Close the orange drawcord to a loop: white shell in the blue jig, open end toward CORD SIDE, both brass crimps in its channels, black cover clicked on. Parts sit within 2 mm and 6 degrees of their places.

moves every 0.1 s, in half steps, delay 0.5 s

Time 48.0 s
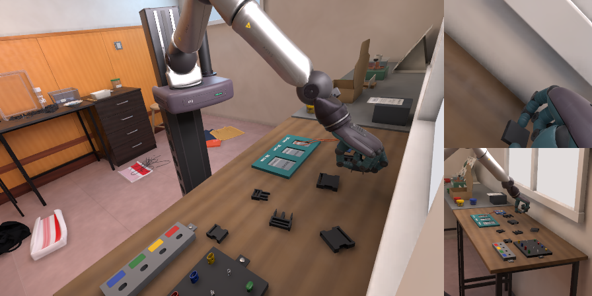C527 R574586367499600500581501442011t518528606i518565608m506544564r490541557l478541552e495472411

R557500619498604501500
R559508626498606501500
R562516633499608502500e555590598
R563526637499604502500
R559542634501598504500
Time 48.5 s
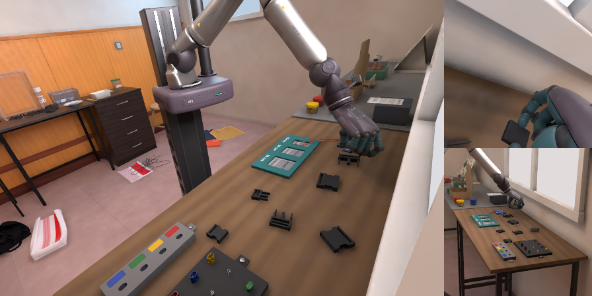C527 R582584384500600501542501409011t518528606i518565608m506545563r490543556l478542551e524467448

R550554621501584504500
R532560587501560504500
R517552554501538502500
R503538526
R497524510
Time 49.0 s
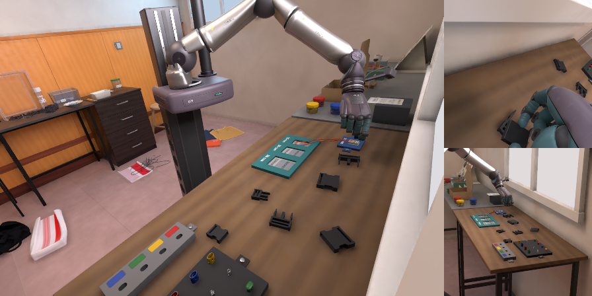C527 R596585410501600499468500405011t518528606i518565608m506545563r490543556l478542551e538481476

hold
hold
hold
hold
hold
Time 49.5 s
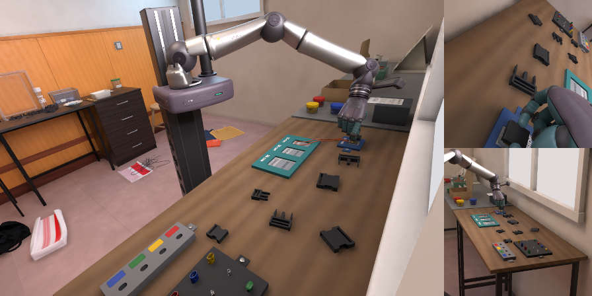C527 R602595424500600499437499422011t518528606i518565608m506545563r490543556l478542551e544502478

hold
R496498499
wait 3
R496500501500502500500
R498502501500504500500
hold
R498502501
R496504501
R496506501
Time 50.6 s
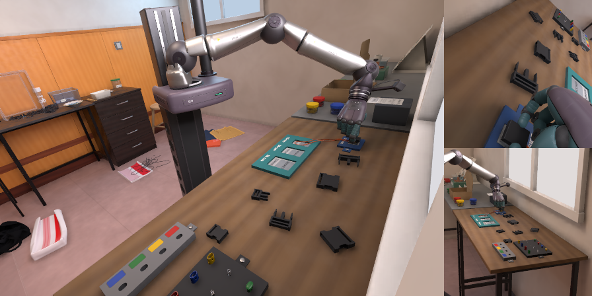C527 R602597424499600500437499422011t518528606i518565608m506545563r490543556l478542551e544503477

R498508501
R498508501
R498506501
R498504501501502498500
hold
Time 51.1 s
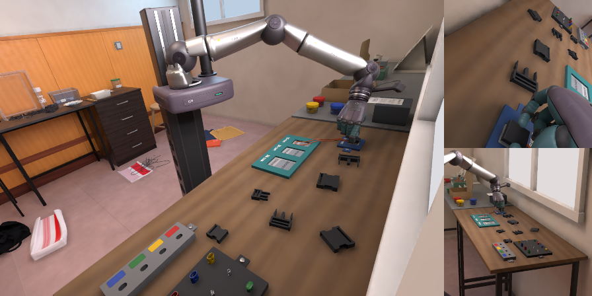C527 R601597424499600500436499423011t518528606i518565608m506545563r490543556l478542551e545504477

hold
R498500501500500500500
hold
hold
Rt500504499i500494498
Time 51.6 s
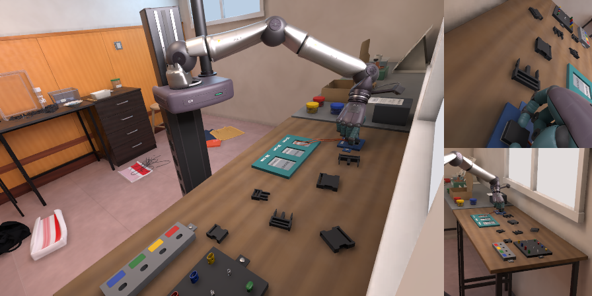C527 R601599425499600500436499423011t518528606i518565608m506545563r490543556l478542551e545505477

Rt499500500i500499500
Rt500498500i500502500
Rt500495501i500504500
hold
Rt500498500i500503500m500500501
Rm500499505r500499502l500499501
Ri499501499m500500506r500498506l501498505
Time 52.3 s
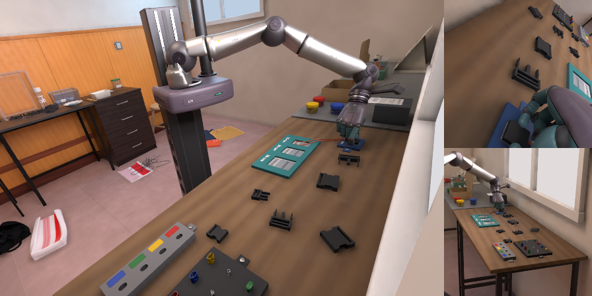C527 R601599425500600500435500424011t517528606i518565608m506545563r490543556l478542551e545505476

Rm500500506r500498504l501499504
R496496501m500500506r500498506l501499506
Rm500499505r500499505
R498494501r500499505l500499504
R498488499r500500502l500500502
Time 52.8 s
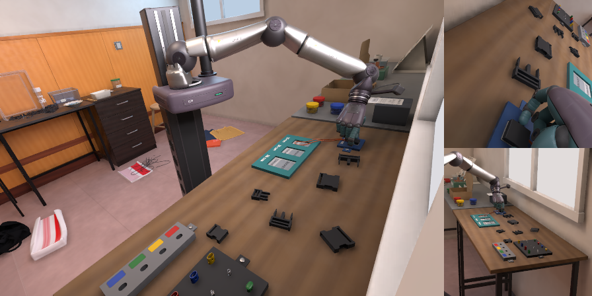C527 R601599425500600500435500424018t517524607i518570608m506544564r490543556l478541551e545505477

R498482499r500500501
R496480499
R496486501
hold
hold
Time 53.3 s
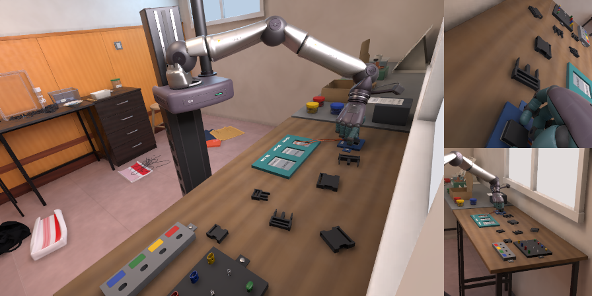C527 R601599425500600500435500424017t517524607i517570607m506543573r490540565l479539558e545505477

hold
R498498499t500505500i500495500
R497498497
Ri501495500
Rt500502500i501495500
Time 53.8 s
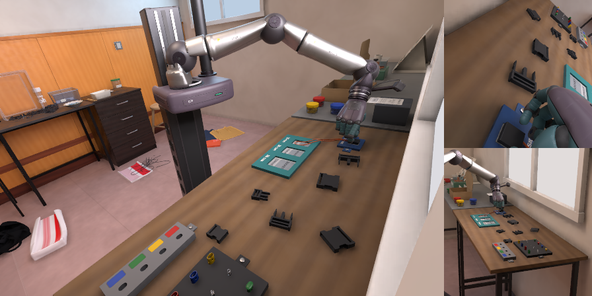C527 R601596425500600500435500424017t517524607i517570607m506543574r490540566l478539559e544503477

R498498499i501495500
Rt500502500i500495500
R498500501t500503500i500495500
R498502501t500504500i500495500
R498504501t500504500i501495500
R498508501t500503500i501495500
